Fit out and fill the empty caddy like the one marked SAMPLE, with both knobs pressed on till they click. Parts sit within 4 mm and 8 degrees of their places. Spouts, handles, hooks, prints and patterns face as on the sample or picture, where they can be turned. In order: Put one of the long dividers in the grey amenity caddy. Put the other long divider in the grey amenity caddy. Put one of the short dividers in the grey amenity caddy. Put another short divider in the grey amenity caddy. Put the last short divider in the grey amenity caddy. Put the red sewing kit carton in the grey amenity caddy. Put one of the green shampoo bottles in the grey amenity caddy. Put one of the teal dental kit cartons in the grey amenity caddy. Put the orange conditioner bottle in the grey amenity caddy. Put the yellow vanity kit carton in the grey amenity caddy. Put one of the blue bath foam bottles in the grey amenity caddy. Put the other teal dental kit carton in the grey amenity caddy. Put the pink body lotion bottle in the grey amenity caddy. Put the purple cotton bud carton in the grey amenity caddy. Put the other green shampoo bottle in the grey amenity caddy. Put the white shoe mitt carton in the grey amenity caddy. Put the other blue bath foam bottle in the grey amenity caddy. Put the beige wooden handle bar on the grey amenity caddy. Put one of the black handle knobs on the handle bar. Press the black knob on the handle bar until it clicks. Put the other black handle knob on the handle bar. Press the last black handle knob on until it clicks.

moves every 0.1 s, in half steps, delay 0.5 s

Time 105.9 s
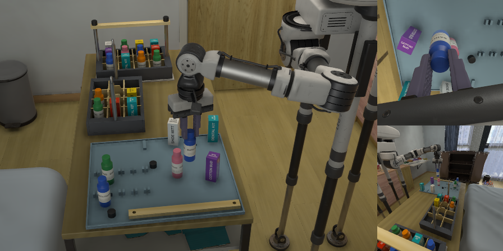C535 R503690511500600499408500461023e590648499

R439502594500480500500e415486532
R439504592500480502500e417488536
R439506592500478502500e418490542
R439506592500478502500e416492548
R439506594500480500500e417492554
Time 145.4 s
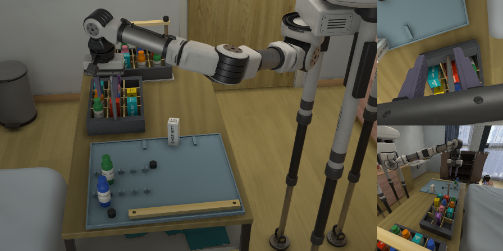C535 R443685548500600505400500495037e528644525

R501558430498502500500
R500560456e503526492
R500554480e501518494
R499540492
R500524498
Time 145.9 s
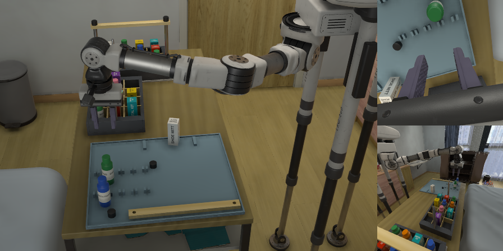C535 R444696521500600500400500497037e533649520

hold
hold
hold
R500508502500502500500
R500518502
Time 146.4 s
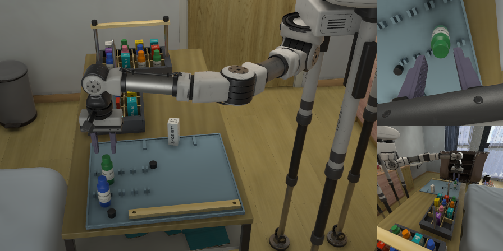C535 R444709513500600500400500498037e534656518

R500528502
R500532500
R500528500
R498520500
R500510500
R500504500
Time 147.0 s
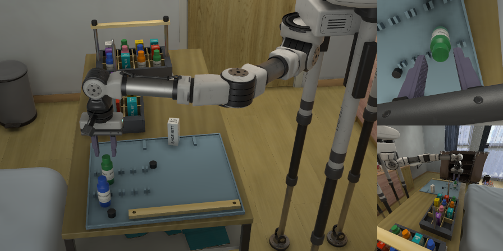C535 R444712513500600499400500499037e534657518

hold
R500500500500500500483
hold
hold
hold
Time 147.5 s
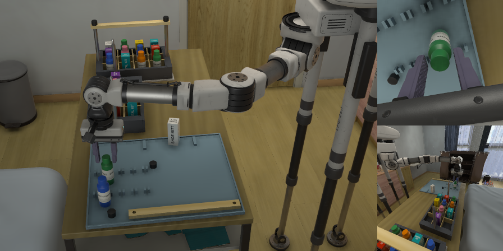C535 R444717513500600499400500499037e534661517

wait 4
R500480500
R500460502500498500500
R501444512500492502500
R502440524500482502500e504464502
R505450534500472500500
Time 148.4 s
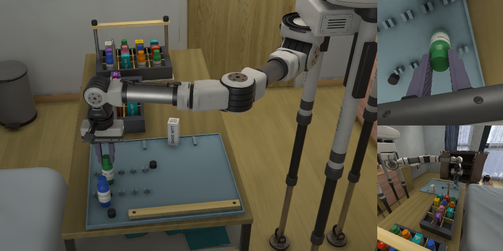C535 R444717513500600499400500499022e534661517

R508464543500466500500
R509476547500462500500
R509478547500462500500
R507482550500462500500
R507484550500462500500e498484504
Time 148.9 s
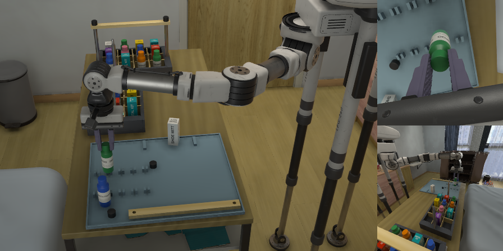C535 R444706516499600499400499490022e534656517

R507486550502460500500e498482504
R509486547502460500500
R509486549500462500500
R509488549500462500500
R507488550502462500500
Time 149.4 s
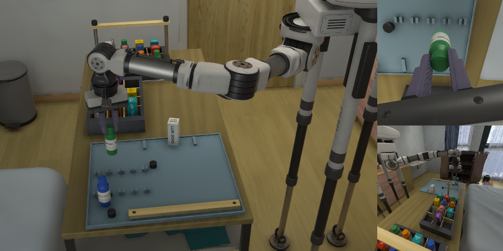C535 R446700528499600499409499458022e535652517

R509488547502460500500e495484509
R509488547500460498500
R509488547500462500500
R507488550500462500500
R507488548500462500500
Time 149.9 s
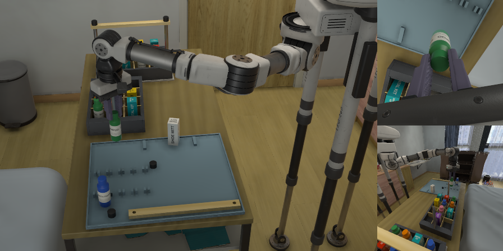C535 R448697541499600499430499429022e535648518

R507488550500462500500e493482513
R509488547502460500500e493480513
R509488547502460500500
R507490548500462500500
R505490550500462500500
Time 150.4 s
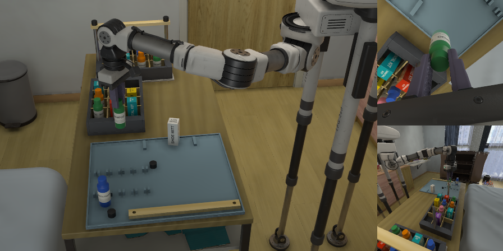C535 R450694554500600499459499409022e533645521

R505490550500462500500
R505490550500462500500e490482519
R505490550500460500500e488480521
R505492550502460500500e488484521
R503494548502462500500
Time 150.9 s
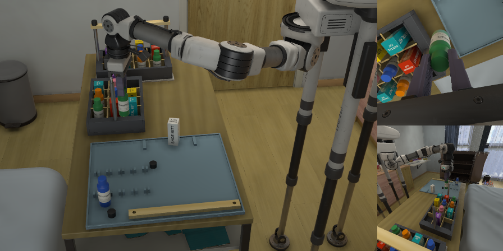C535 R451691566500600499492499400022e531641524

R503496548500462500500
R501496550500462500500
R501500550500460500500
R501500548500460500500
R501502548500462500500e476512522
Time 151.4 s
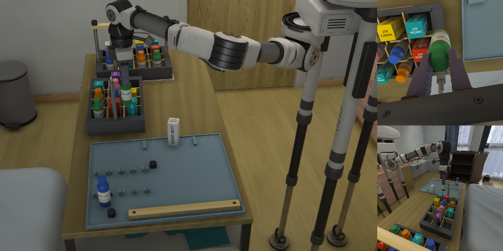C535 R452689579500600500527500404022e527637529

R499502550500462500500
R497504551502462500500
R499504550500462500500
R499504550500460500500
R499506550500460500500
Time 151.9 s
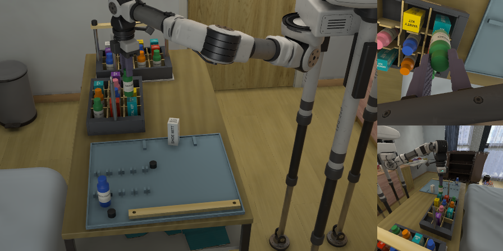C535 R452689592500600499559500419022e523635536

R499508550500462500500
R499510548500462500500e485494534
R499512548500462502500e487492533
R499514548500462502500e487494533
R500518542502468500500
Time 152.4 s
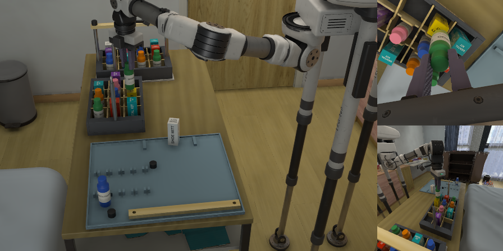C535 R451690605500600500583500445022e517636543

R499524534502474500500
R498532520500484500500
R499534510500492500500
R500522504
R500508500
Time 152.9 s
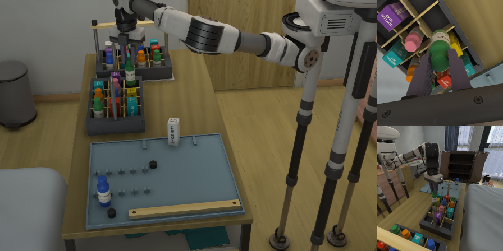C535 R451693618500600499597500476022e513635552

hold
hold
R500516498
R500532498498500500500
R500548498e496516498
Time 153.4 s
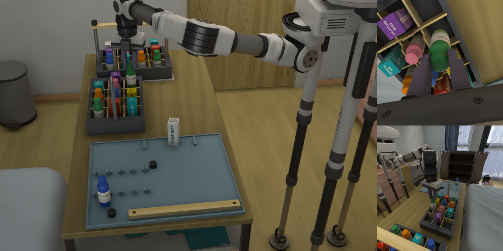C535 R450700622500600500599500486022e510638555

R500554500e494518501
R500548500
R500538502
R500526500
R500518500500500500510
R500508500
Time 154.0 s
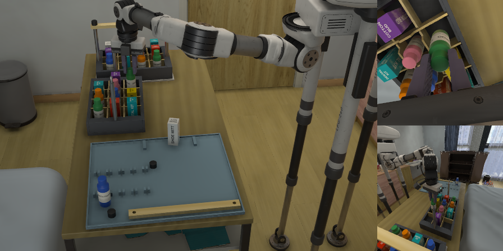C535 R450706621500600499599500486022e510641555

hold
hold
hold
hold
hold
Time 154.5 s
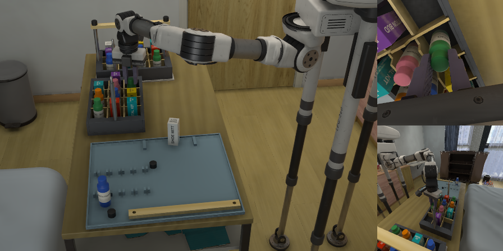C535 R450715622500600499599500486022e509645554

hold
R500480500
R502456498
R507432489e515462491
R514422477500500500513e522454482
R530426455e532470453
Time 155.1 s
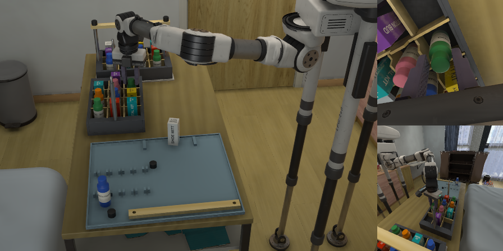C535 R450716622500600499599500486032e509645554

R545440429500502500500e541490426
R554456412
R559470406
R561480406
R563486404e577488420
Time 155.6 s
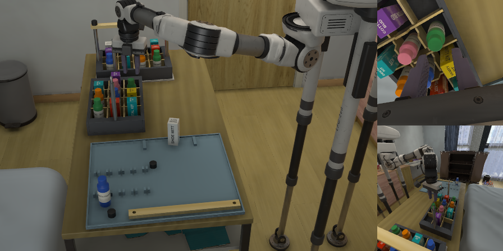C535 R452701618499600499599500486034e511639552

R563492404e583490424
R563498404e585498428
R561508404500502498500e586508432
R559518406e588514437
R556534412e583522446
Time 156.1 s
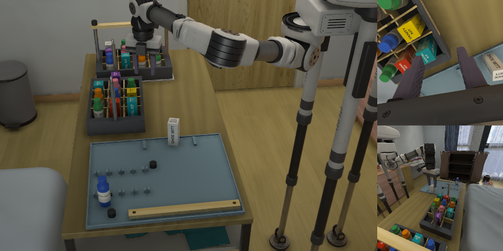C535 R468692596499600500599501485045e526636531

R551552421e576530453
R535566444e549534467
R519572470e524534480
R507562489e505530489
R502546498e496522496
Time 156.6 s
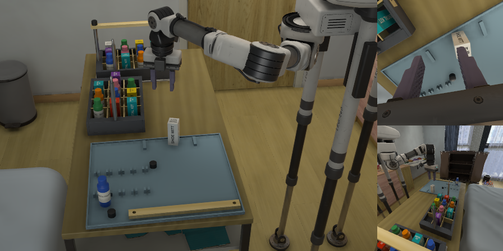C535 R484694572499600500599501484045e549636513

R500524500e498508498
R500508500
hold
hold
R500510500
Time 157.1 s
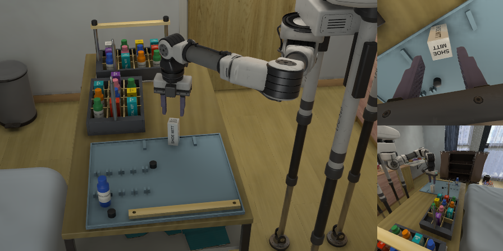C535 R491710562500600500599500484045e560644505

R500522500
R500534500
R500536500
R500532500
R500522500
R500512500
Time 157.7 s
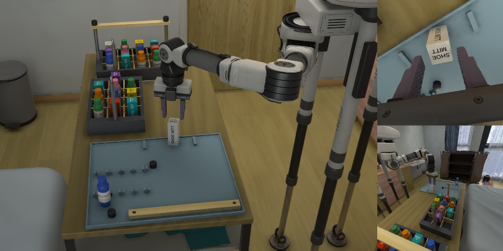C535 R491712562500600499599500484045e560646505

hold
hold
R500500500500502500487
hold
hold
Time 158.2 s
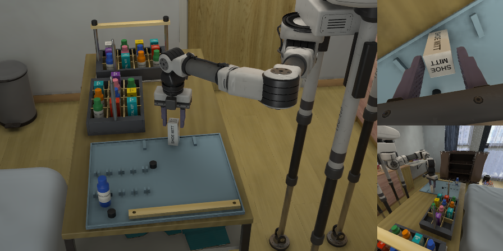C535 R491720562500600500599500484045e559650504

hold
hold
hold
R500496500
R500482500
R500462502
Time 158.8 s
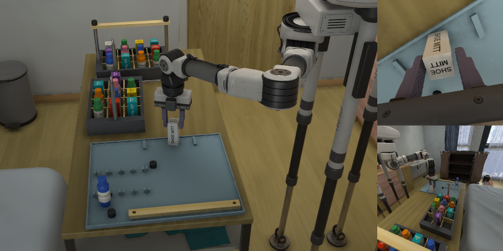C535 R491721562500600500599500483034e559650504

R497440506500502498500e499464508
R491426515500506500500
R481422534500516500500
R471430555500528500500
R462446570500534500500
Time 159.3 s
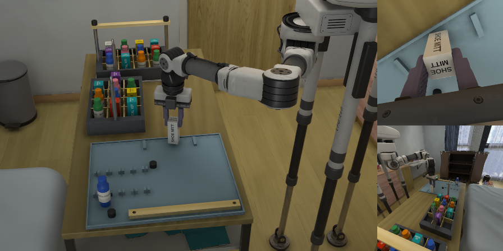C535 R491718562500600499599500483033e559650504

R461462576500536500500e430484543
R461474576500538500500e430488547
R461480576500538500500e431494551
R459484576500536500500e431502553
R459486576500536500500e435502554
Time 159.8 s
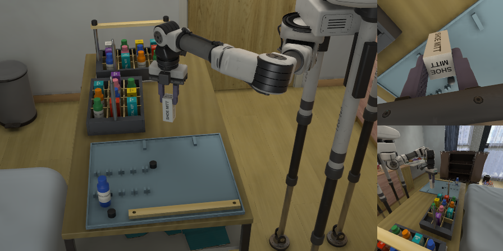C535 R486700570500600499595500469033e554642509

R459488576500538500500e437502558
R459490576502538500500e441502560
R459492578502536500500
R459494576500536502500
R459494576500538502500
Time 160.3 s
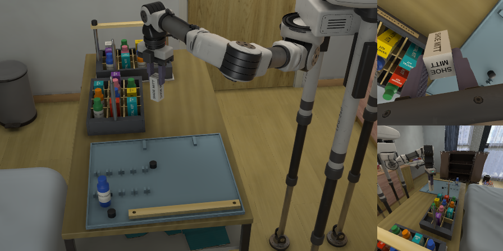C535 R475694590500600499580499440033e535640521

R461496576500538500500
R459500576500536500500e459504574
R459504576500536502500
R459510576500536502500
R461520574500536502500
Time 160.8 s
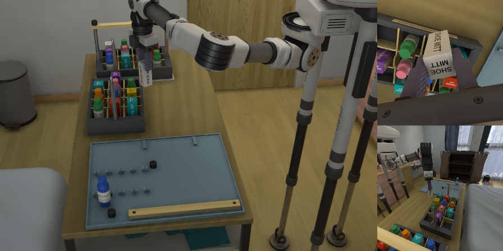C535 R464692610500600499555499417033e520641537

R468536561500530500500
R476546542500522500500e484524542
R488548521e492518519
R495538509
R500522502502500502500
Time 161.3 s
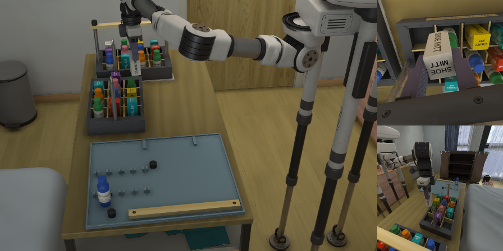C535 R453693629500600499525499403033e508643557

R500508500
hold
hold
R500516500
R500532500500498500500
